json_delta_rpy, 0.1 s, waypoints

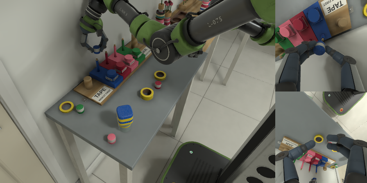R 336 -117 150, 13 10 -99, -70 71 -2, 26, tips 0 -22 129, 12 21 131, -12 20 130. L 677 100 159, -2 -3 -100, 50 87 -4, 19, tips 0 16 144, 12 -20 146, -12 -20 146. Base. Camera 135 650 689, 35 -59 -72, -84 -53 3

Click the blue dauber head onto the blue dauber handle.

{"right": {"position": {"x": -0.6, "y": -0.9, "z": 0.0}, "rotation": {"roll": 0.0, "pitch": 0.2, "yaw": -0.1}, "thumb": {"thumb_x": 0.0, "thumb_y": 0.4, "thumb_z": 0.0}, "index": {"index_x": 0.0, "index_y": 0.2, "index_z": 0.1}, "middle": {"middle_x": 0.0, "middle_y": 0.1, "middle_z": -0.1}}, "left": {"position": {"x": 4.4, "y": 3.7, "z": -0.2}, "rotation": {"roll": 0.2, "pitch": -0.4, "yaw": 0.1}, "grip": 0.04, "thumb": {"thumb_x": 0.0, "thumb_y": -26.1, "thumb_z": -13.0}, "index": {"index_x": 0.0, "index_y": 23.5, "index_z": -9.6}, "middle": {"middle_x": 0.0, "middle_y": 23.2, "middle_z": -9.4}}, "base": {"forward": 0.1, "left": -0.6, "turn_left": 0.0}}
